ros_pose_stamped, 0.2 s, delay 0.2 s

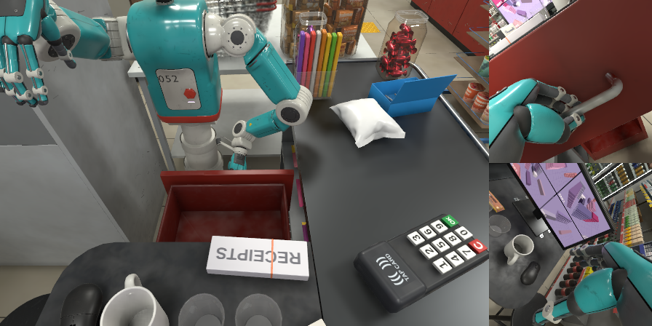R 414 -34 1202, 0 0 -100, 100 0 0, 63, tips 10 -8 81, 14 69 82, 3 70 83, -8 70 80, -19 69 68. L 145 102 697, 37 -39 -84, -93 -16 -34, 0, tips 9 -28 80, 15 -39 83, 2 -35 82, -8 -36 80, -19 -43 72. Camera 700 192 1359, -69 -5 -72, -2 100 -4
right_pose: {position: {x: 0.4142, y: -0.0344, z: 1.2022}, orientation: {x: 0.707, y: 0.707, z: -0.002, w: 0.000}}
right_gripper: {position: 0.0634}
right_thumb: {thumb_x: 0.0098, thumb_y: -0.0076, thumb_z: 0.0813}
right_index: {index_x: 0.0139, index_y: 0.0694, index_z: 0.0821}
right_middle: {middle_x: 0.0026, middle_y: 0.0698, middle_z: 0.0827}
right_ring: {ring_x: -0.0083, ring_y: 0.0701, ring_z: 0.0803}
right_little: {little_x: -0.0186, little_y: 0.0686, little_z: 0.0676}
left_pose: {position: {x: 0.1447, y: 0.1015, z: 0.6971}, orientation: {x: 0.706, y: -0.649, z: 0.282, w: 0.021}}
left_gripper: {position: 0.0000}
left_thumb: {thumb_x: 0.0092, thumb_y: -0.0276, thumb_z: 0.0802}
left_index: {index_x: 0.0148, index_y: -0.0388, index_z: 0.0831}
left_middle: {middle_x: 0.0020, middle_y: -0.0350, middle_z: 0.0824}
left_ring: {ring_x: -0.0077, ring_y: -0.0355, ring_z: 0.0798}
left_little: {little_x: -0.0185, little_y: -0.0426, little_z: 0.0718}

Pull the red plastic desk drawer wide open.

right_pose: {position: {x: 0.4143, y: -0.0348, z: 1.2020}, orientation: {x: 0.707, y: 0.707, z: -0.001, w: 0.000}}
left_pose: {position: {x: 0.1401, y: 0.1015, z: 0.7005}, orientation: {x: 0.707, y: -0.648, z: 0.282, w: 0.021}}
left_gripper: {position: 0.0068}
left_thumb: {thumb_x: 0.0086, thumb_y: -0.0230, thumb_z: 0.0798}
left_index: {index_x: 0.0137, index_y: -0.0439, index_z: 0.0821}
left_middle: {middle_x: 0.0001, middle_y: -0.0389, middle_z: 0.0806}
left_ring: {ring_x: -0.0080, ring_y: -0.0401, ring_z: 0.0802}
left_little: {little_x: -0.0188, little_y: -0.0471, little_z: 0.0720}
